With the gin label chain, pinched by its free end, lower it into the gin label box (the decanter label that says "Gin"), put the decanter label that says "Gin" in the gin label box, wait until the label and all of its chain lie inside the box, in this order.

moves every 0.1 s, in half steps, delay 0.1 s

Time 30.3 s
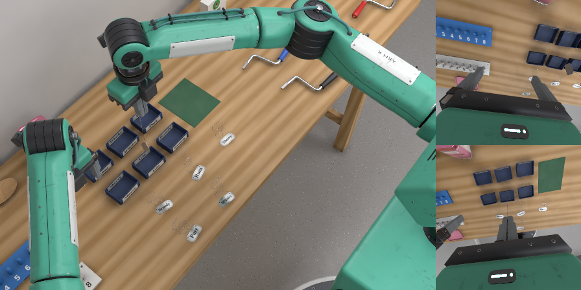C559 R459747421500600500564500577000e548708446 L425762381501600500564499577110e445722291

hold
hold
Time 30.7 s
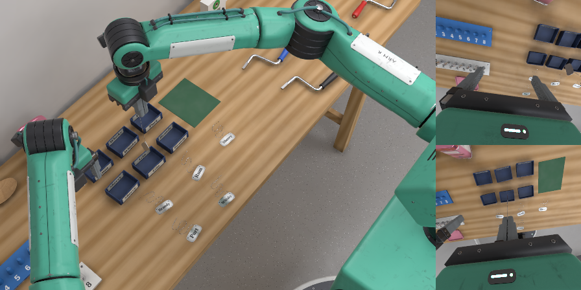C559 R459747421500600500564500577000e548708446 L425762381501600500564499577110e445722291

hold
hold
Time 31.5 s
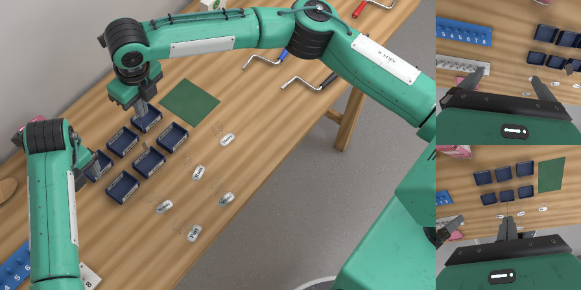C559 R459747421500600500564500577000e548708446 L425762381501600500564499577110e445722291

hold
R500502500
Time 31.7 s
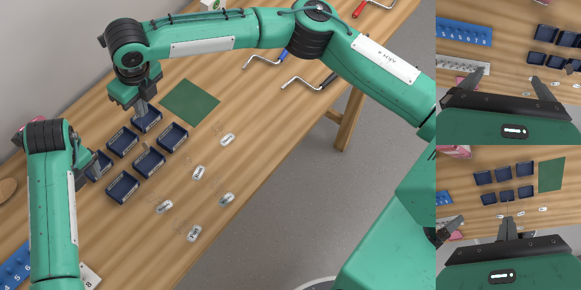C559 R459747421500600500564500577000e548708446 L425762381501600500564499577110e445722291

R498508496
R496514492
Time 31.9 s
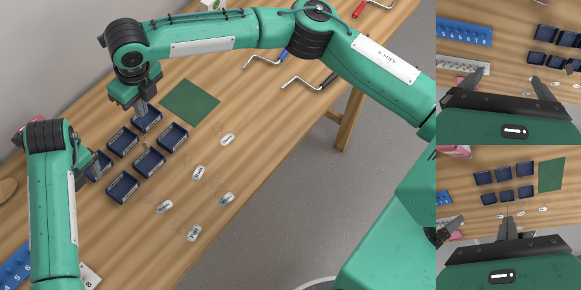C559 R459747421500600500564500577000e548708445 L426762381501600500564499577110e445722291

R494518492
R492520492e485506485
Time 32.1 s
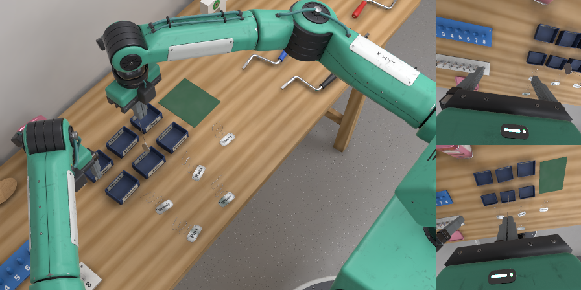C559 R458748421500600500564500577000e548709445 L425762381501600500564499577110e445722291

R492520492
R492520490
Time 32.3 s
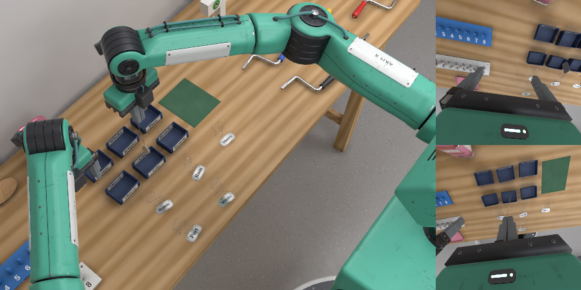C559 R456751420500600500564500577000e547710444 L425762381501600500564499577110e445722291

R494520490
R496518494
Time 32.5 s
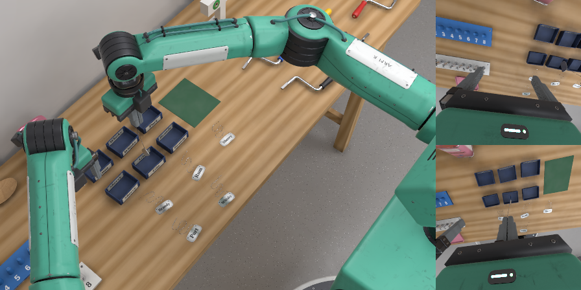C559 R455753419500600500564500577000e546711442 L425762381501600500564499577110e445722291

R498516496
R502514498
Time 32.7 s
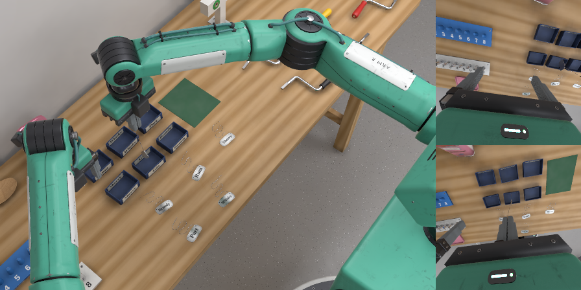C559 R454756418500600500564500577000e545713441 L425762381501600500564499577110e445722291

R504514500
R504514500
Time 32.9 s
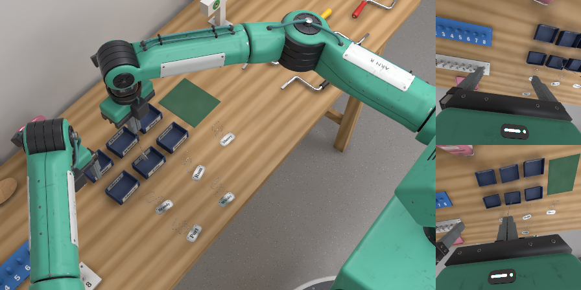C559 R454757418500600500564500577000e545713441 L425762381501600500564499577110e445722291

R506512502
R510512509
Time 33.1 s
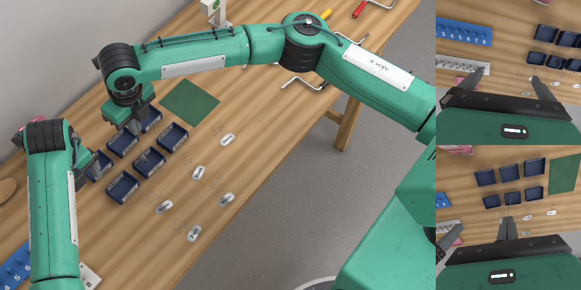C559 R454759418500600500564500577000e545715442 L426762381501600500564499577110e445722291

R519514519
R532512532
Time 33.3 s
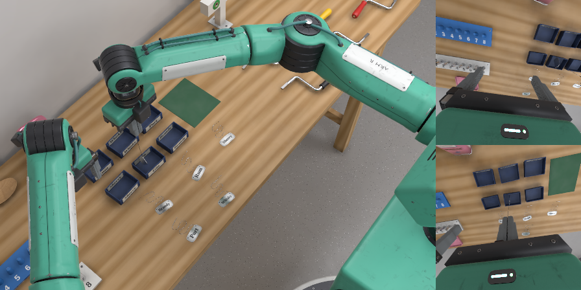C559 R455761418500600501564500577000e545715443 L425762381501600500564499577110e445722291

R540508542e532504538
R536506540
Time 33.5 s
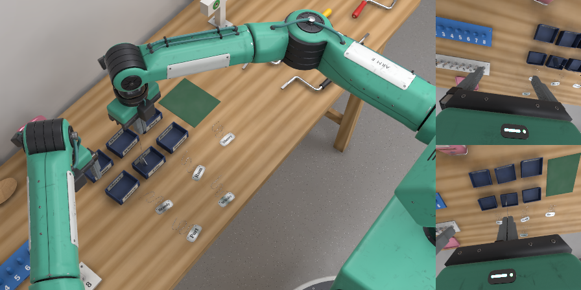C559 R458763423500600501564500577000e550716449 L425762381501600500564499577110e445722291

R525504525
R513504511
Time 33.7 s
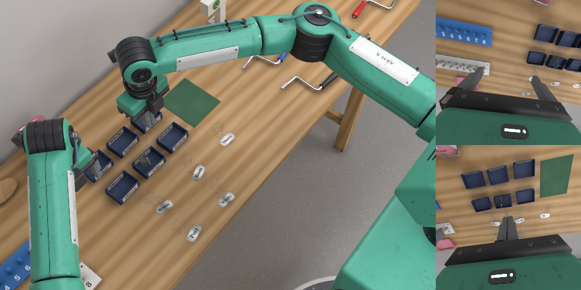C559 R461763427500600501564500577000e552716451 L426762381501600500564500577110e445722291

R506502504
R502502500
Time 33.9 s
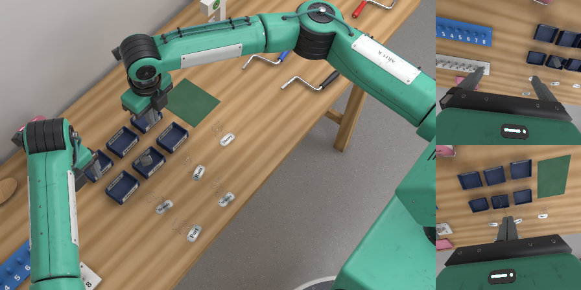C559 R463764428500600500564500577000e553717452 L426762381501600500564499577110e445722291

R502504498
R502510496
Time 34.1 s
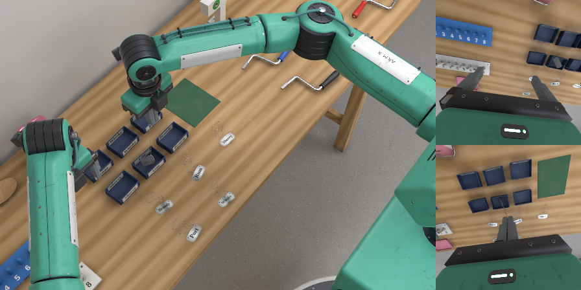C559 R462764428500600500564500577000e553717452 L425762381501600500564499577110e445722291

R502516492
R500522490
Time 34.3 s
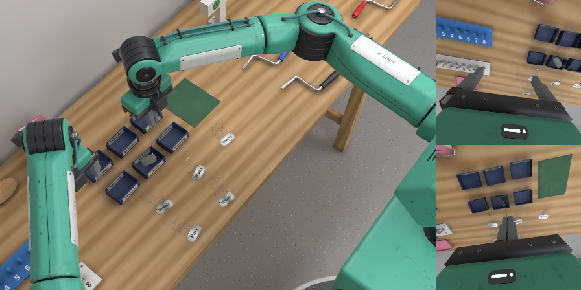C559 R462765428500600500564500577000e553718452 L425762381501600500564499577110e445722291

R497528486
R497540484
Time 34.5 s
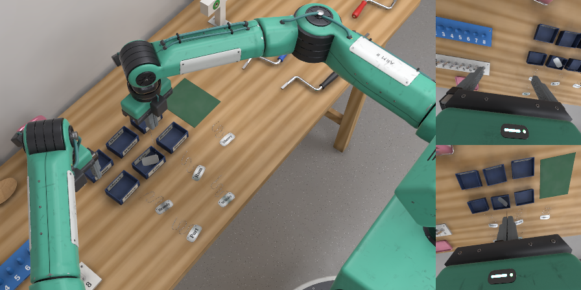C559 R462769426500600500564500577000e552720451 L426762381501600500564499577110e445722291

R495550484
R493556484
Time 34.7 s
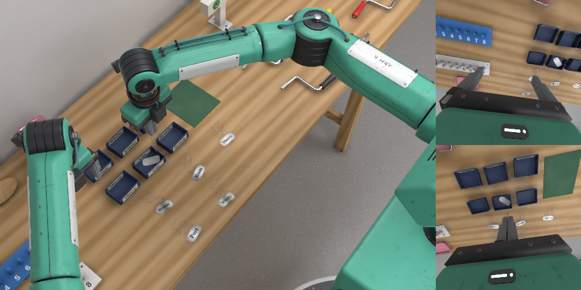C559 R461774424500600500564500577000e551723450 L425762381501600500564499577110e445722291

R493562484e485532483
R494564490e485532483
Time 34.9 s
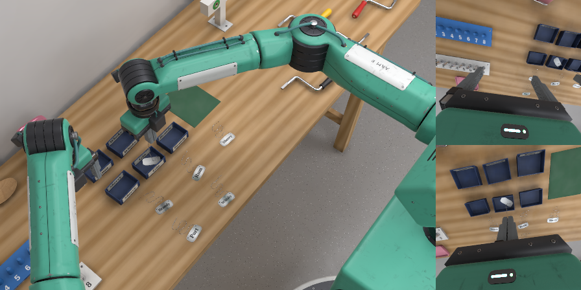C559 R460779423500600500564500577000e551725450 L425762381501600500564499577110e445722291

R494564496e489532485
R494562500
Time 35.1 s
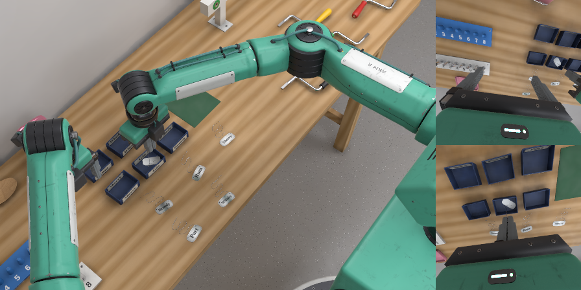C559 R459788422500600500564500577000e549730448 L425762381501600500564499577110e445722291

R494558502
R498550502
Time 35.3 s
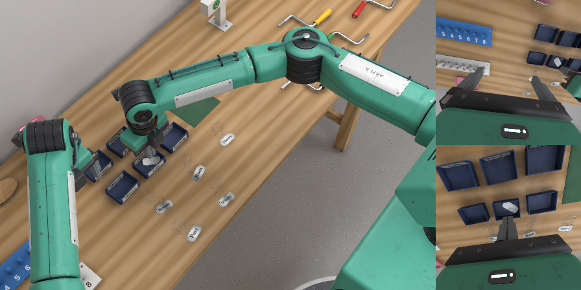C559 R458793422500600500564500577000e549732447 L425763381501600500564499577110e445722291

R498534502
R500516500
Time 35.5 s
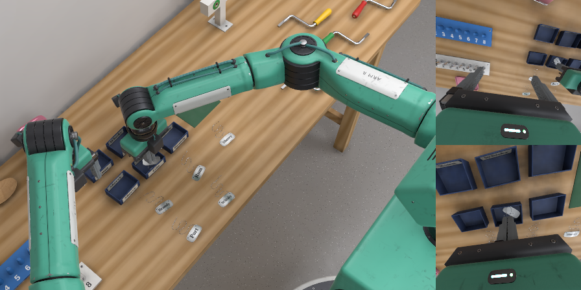C559 R457799422500600500564500577000e548735446 L425762381501600500564499577110e445722291

hold
hold
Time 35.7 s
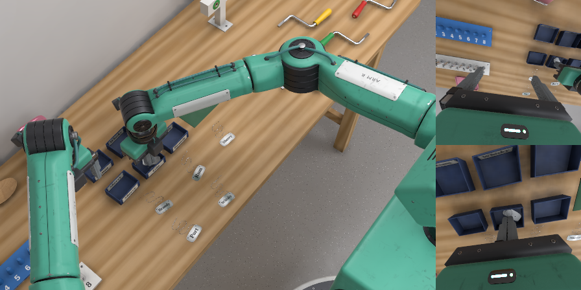C559 R457801422500600500564500577000e548736445 L425762381501600500564499577110e445722291

hold
hold
R502498502500500500514
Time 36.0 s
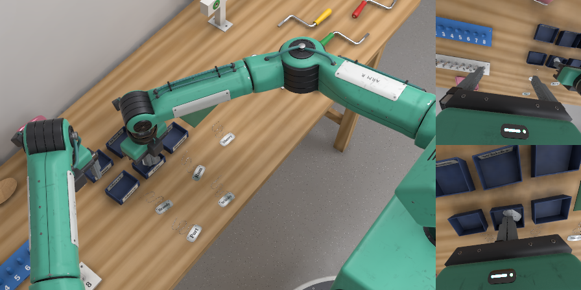C559 R457801422500600500564500577000e548736445 L425762381501600500564499577110e445722291

hold
R504498500
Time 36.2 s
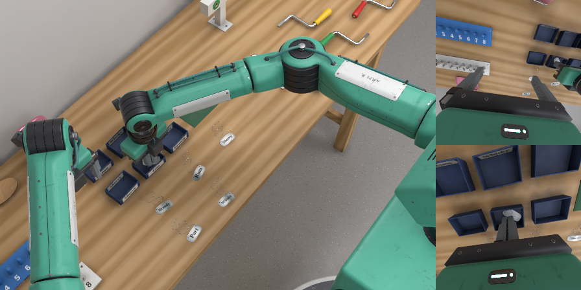C559 R457801422500600500564500577013e548736445 L425762381501600500564499577110e445722291

hold
hold
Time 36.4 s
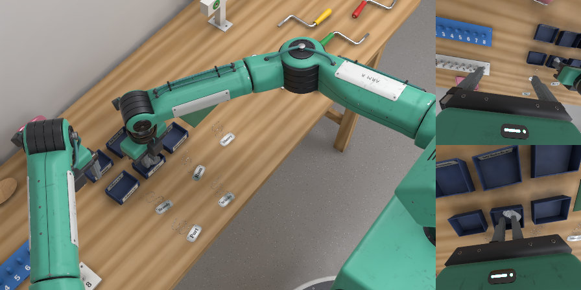C559 R457801422500600500564500577014e548736445 L425762381501600500564499577110e445722291

hold
R502496500
R502486500
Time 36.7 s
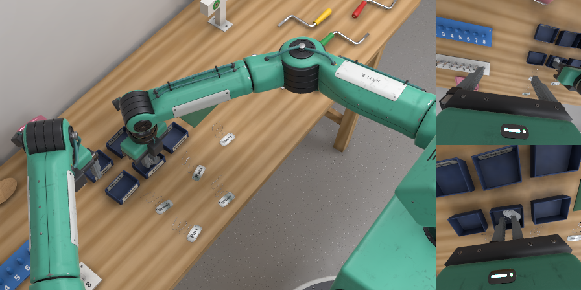C559 R457801422500600500564500577014e548736445 L425762381501600500564499577110e445722291

R502472500
R504448500
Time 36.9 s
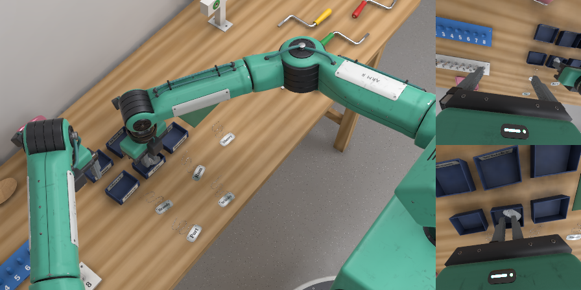C559 R457798422500600500564500577014e548735445 L425762381501600500564499577110e445722291

R504428500
R504416500e494456500
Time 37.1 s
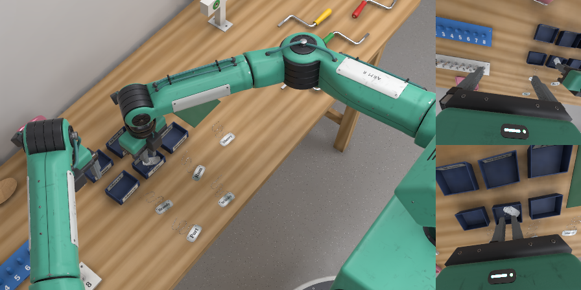C559 R457793422500600501564500577014e548734446 L425762381501600500564499577110e445722291

R504412498e494450498
R502414500
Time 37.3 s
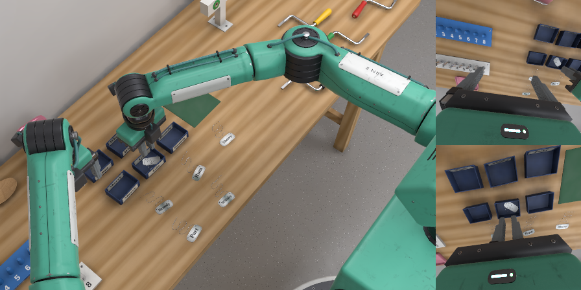C559 R457784422500600501564500577014e548729447 L426762381501600500564499577110e445722291

R502424500
R504442500
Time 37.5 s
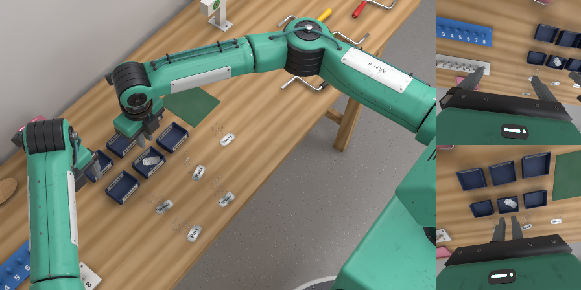C559 R457775422500600501564500577014e548723447 L426762381501600500564499577110e445722291

R504462500
R504482500
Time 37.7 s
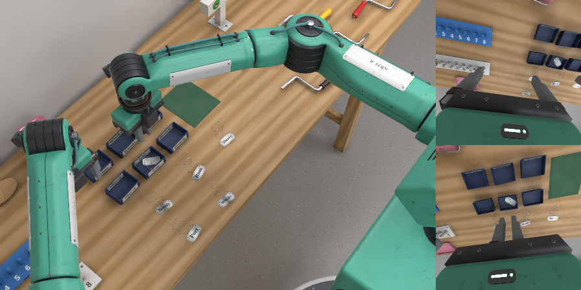C559 R457769422500600500564500577014e548720447 L425762381501600500564499577110e445722291

hold
hold
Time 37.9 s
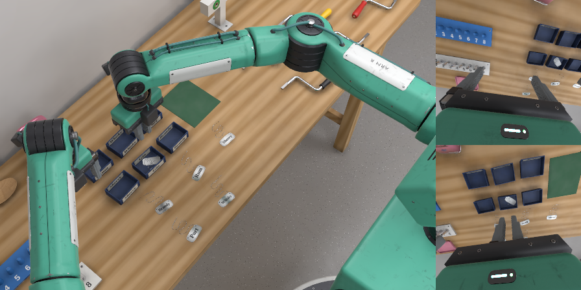C559 R457769422500600500564500577014e548719446 L425762381501600500564499577110e445722291

hold
hold
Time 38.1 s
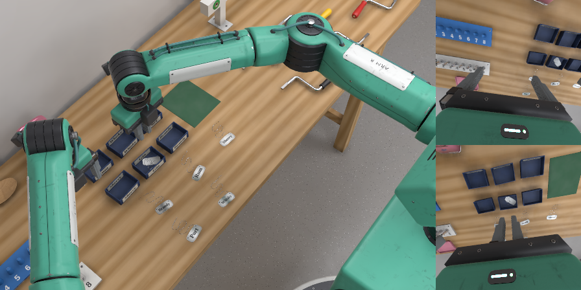C559 R457769422500600500564500577014e548719446 L425762381501600500564499577110e445722291

hold
hold
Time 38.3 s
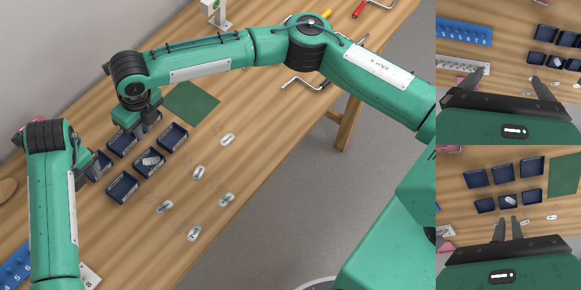C559 R457769422500600500564500577014e548719446 L425762381501600500564499577110e445722291

hold
hold
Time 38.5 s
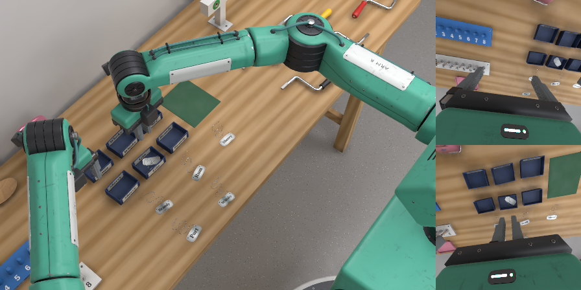C559 R457769422500600500564500577014e548719446 L425762381501600500564499577110e445722291

hold
hold
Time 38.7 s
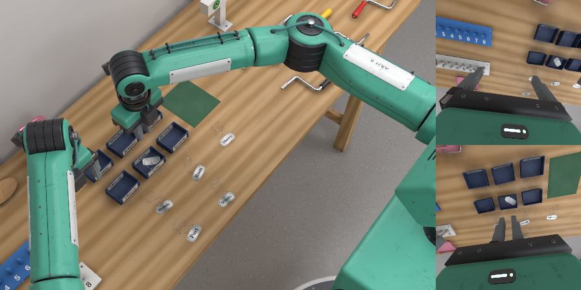C559 R457769422500600500564500577014e548719446 L425762381501600500564499577110e445722291

hold
hold
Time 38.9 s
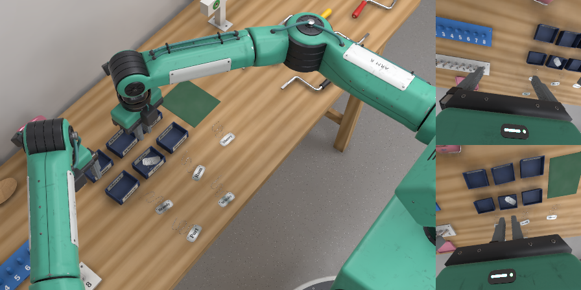C559 R457769422500600500564500577014e548719446 L425762381501600500564499577110e445722291

hold
hold
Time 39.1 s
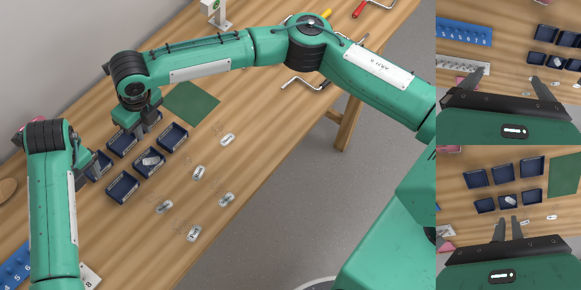C559 R457769422500600500564500577014e548719446 L425762381501600500564499577110e445722291

hold
hold
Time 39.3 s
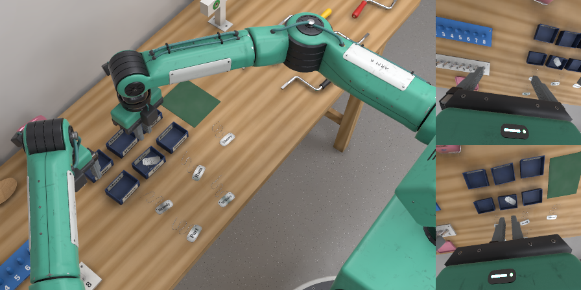C559 R457769422500600500564500577014e548719446 L425762381501600500564499577110e445722291

done
